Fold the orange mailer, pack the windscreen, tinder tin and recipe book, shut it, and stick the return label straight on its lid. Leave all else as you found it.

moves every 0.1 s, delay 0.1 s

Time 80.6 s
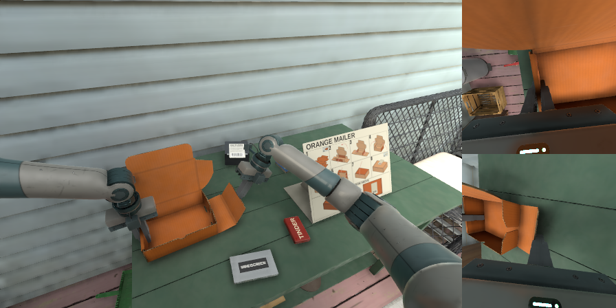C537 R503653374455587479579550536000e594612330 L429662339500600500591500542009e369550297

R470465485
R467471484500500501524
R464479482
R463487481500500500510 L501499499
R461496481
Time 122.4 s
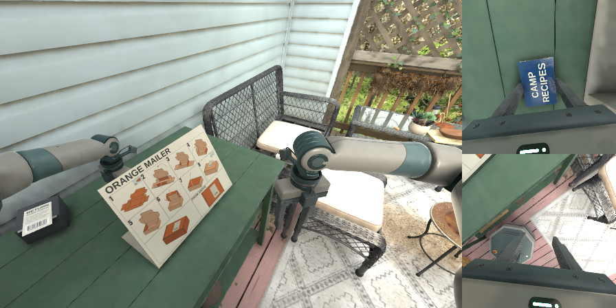C537 R545633337500600500597500524072e628571325 L395664386500600500589500455084e381568306

hold
hold
L500499498
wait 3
L500483499e501489501
L500465499
L500440500
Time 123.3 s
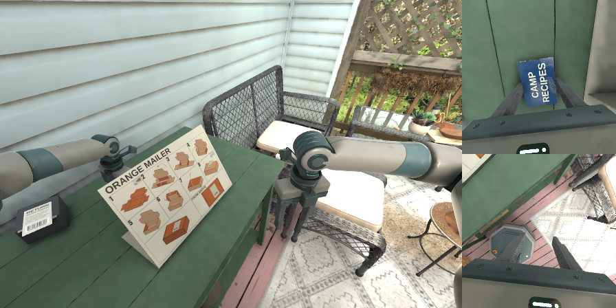C537 R545633337500600500597500524072e629571325 L395663385500600499589500455084e380565306

L500423499
L500412498e494452495
L499410495
L494418480500496500500
L486432462500492500500
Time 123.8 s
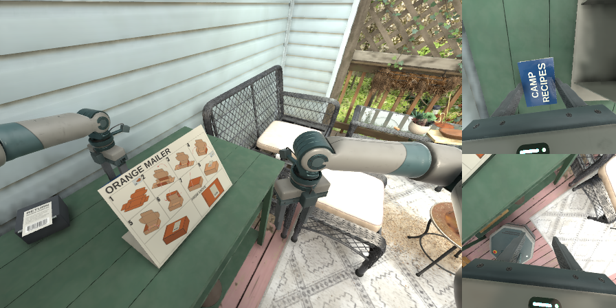C537 R545633337500600500597500524072e629571325 L395634385499600500589500455084e376548302

L478456441500487499500e453469452
L472477425500484499500
L471494415499481499500
L474502411499480499500
L490504411499479499500e456498435
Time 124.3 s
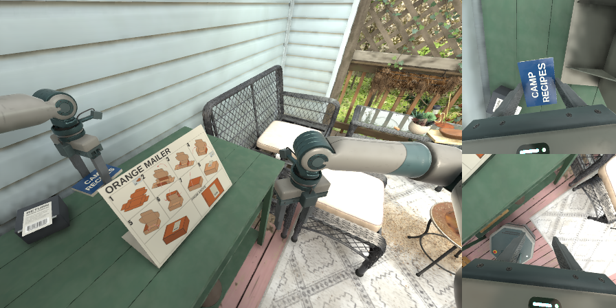C537 R545633337500600500597500524072e629571325 L386620363499600501596501472084e356539280

L508503412499478499500e465497441
L529502415499478500500e475496453
L545501420498479499500e483495465
L555500423498480499500
L559502426499480499500
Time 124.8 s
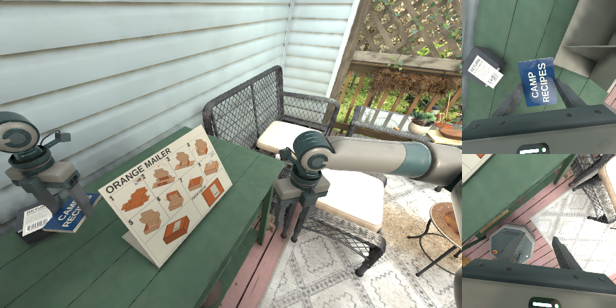C537 R545633337500600500597500524072e629571326 L392622332499600501600501499084e345538262

L558510429499481499500
L553519435499482499500
L539529452499487499500
L524534471e502514511
L511528486
